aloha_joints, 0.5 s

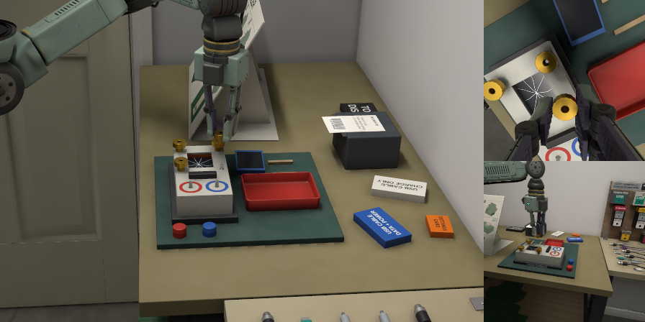R joints -9 114 77 99 64 98 -133, 558 -339 135, 0 -1 -100, 63 -78 1, 22. Torso joints 542. Camera -84 -1502 767, 45 76 -47, 87 -50 2
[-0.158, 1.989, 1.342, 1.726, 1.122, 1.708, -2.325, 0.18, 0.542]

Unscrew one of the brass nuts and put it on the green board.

[-0.401, 1.836, 1.261, 1.853, 1.222, 1.783, -1.403, 0.00, 0.542]
